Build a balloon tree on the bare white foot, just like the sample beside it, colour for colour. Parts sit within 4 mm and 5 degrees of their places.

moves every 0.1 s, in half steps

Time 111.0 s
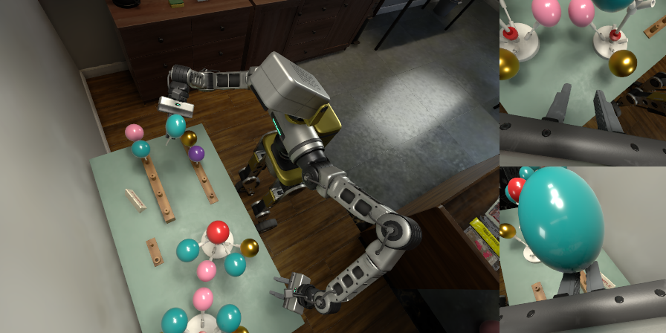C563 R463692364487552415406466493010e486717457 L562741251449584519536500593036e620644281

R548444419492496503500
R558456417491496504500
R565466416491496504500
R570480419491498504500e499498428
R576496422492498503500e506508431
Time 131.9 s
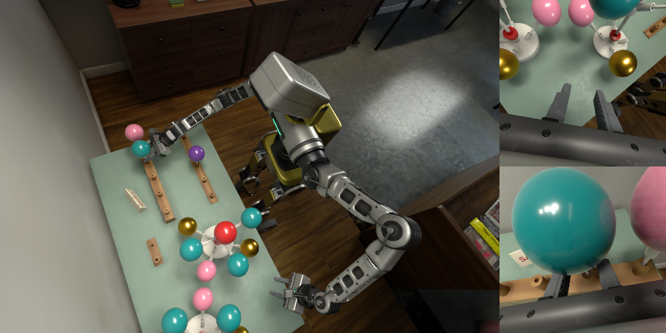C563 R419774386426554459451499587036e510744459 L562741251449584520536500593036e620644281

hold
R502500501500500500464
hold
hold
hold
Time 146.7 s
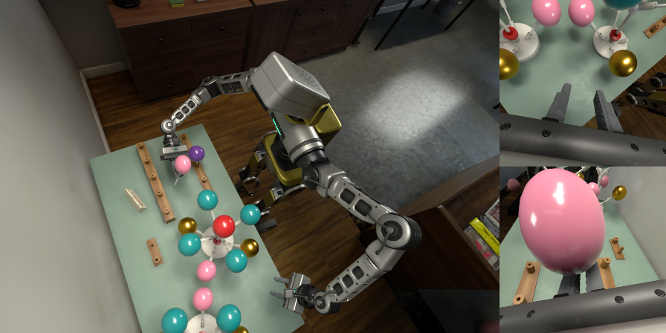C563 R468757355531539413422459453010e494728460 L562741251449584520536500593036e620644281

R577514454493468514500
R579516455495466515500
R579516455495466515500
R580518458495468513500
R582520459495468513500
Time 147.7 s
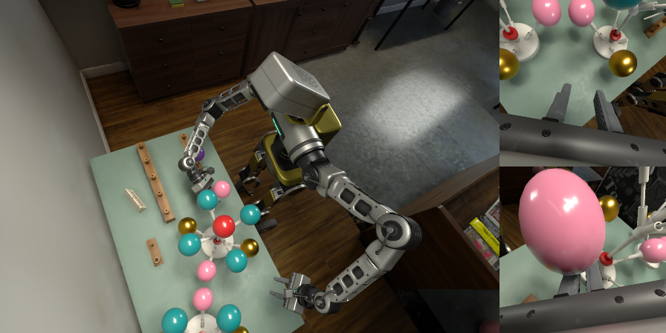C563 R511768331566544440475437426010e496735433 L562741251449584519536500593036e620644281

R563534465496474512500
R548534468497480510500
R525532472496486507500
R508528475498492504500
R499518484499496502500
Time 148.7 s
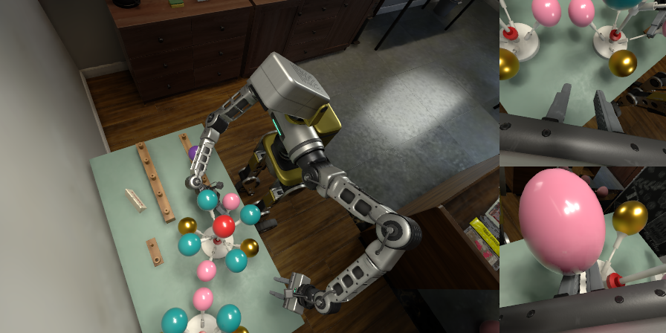C563 R522777322573548451493434425010e502736417 L562741251449584520536500593036e620644282

R497506492
R497510489
R496514487
R494518486
R495518484
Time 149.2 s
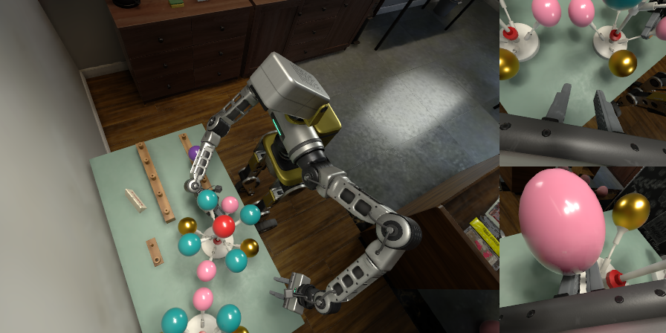C563 R521781319573548451493434425010e504735412 L562741251449584520536500593036e620644282

R496518487497500501500
R497514492495500502500
R500508496
hold
R500500500499500502500
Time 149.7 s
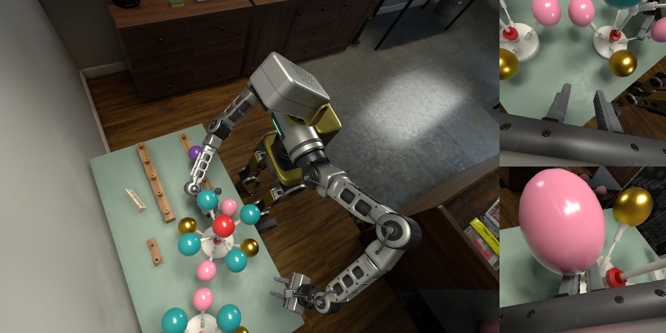C563 R520783317572547450494432427010e506735409 L562741251449584520536500593036e620644282

hold
hold
hold
R500500500500500500526
hold
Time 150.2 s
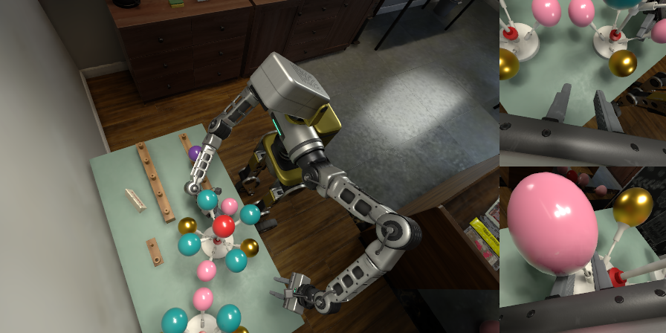C563 R520783317572547450494431427036e505735409 L562741251449584520536500593036e620644282

hold
hold
hold
hold
R483490511
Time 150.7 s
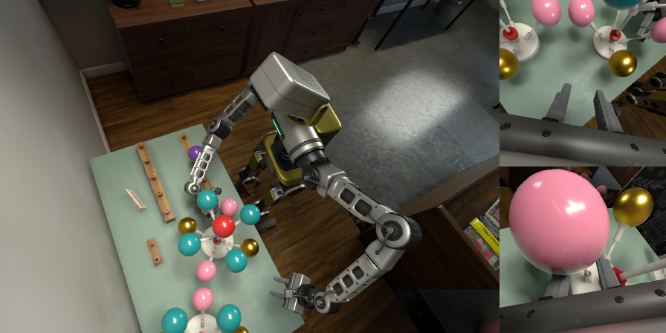C563 R520783317572547450494431427036e505735409 L562741251449584520536500593036e620644282

R466478523500502500500
R450470528501508503500
R442468526502514505500
R429462524502522510500
R422456525502526510500
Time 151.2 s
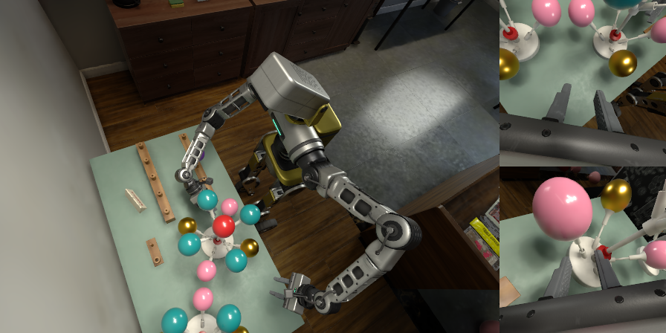C563 R505774324562552441489432428036e497733421 L562741251449584520536500593036e620644282

R415452531501530507500
R415450535499532506500
R416448538497534505500
R418448541496534500500
R422448548495534497500
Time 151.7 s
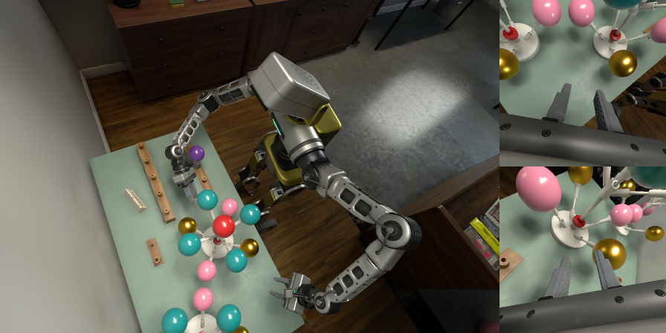C563 R482760334540552425470430435036e490728440 L562741251449584520536500593036e620644282

R426446552494534495500
R433448556496534491500
R440452559495532488500
R449456561493532487500
R454458564494532486500
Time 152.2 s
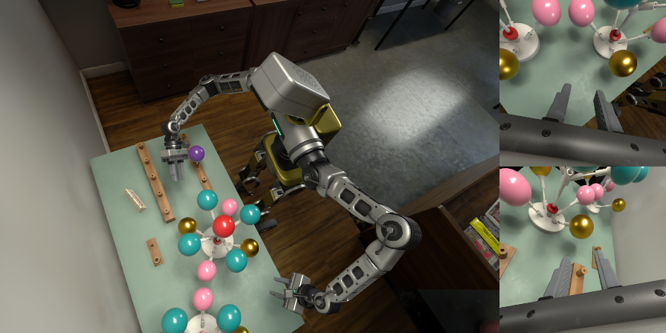C563 R466747350519546413446431452036e490724459 L562741251449584520536500593036e620644282

R460460565495532484500
R465464565496530482500
R472470564497528483500
R478476556497524485500
R488488532498514490500
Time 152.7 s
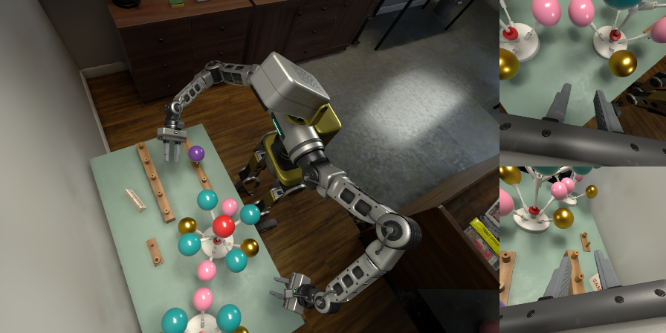C563 R458739367502541409426439471036e495719476 L562741251449584520536500593036e620644282

hold
R500500500
hold
hold
R501500498
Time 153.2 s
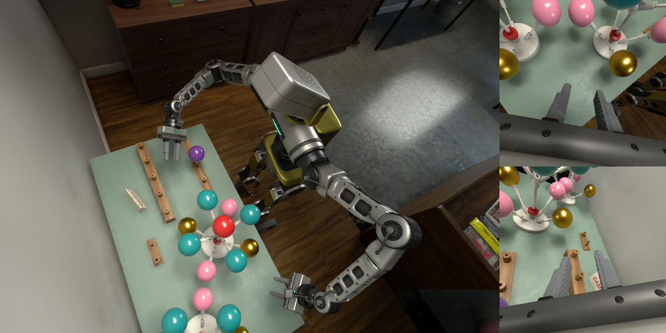C563 R458739367502541409425440471036e496718478 L562741251449584520536500593036e620644282

hold
hold
hold
hold
hold
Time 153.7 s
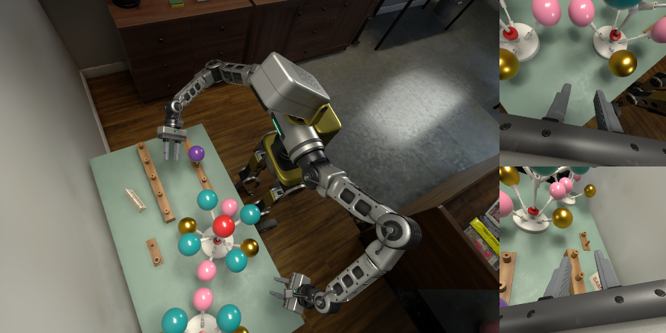C563 R458739367502541409425440471036e496718478 L562741251449584520536500593036e620644282

hold
hold
hold
hold
hold
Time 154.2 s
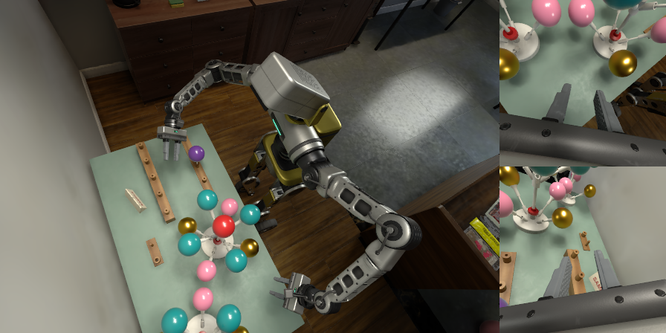C563 R458739367502541409426440471036e496718477 L562741251449584520536500593036e620644282

done
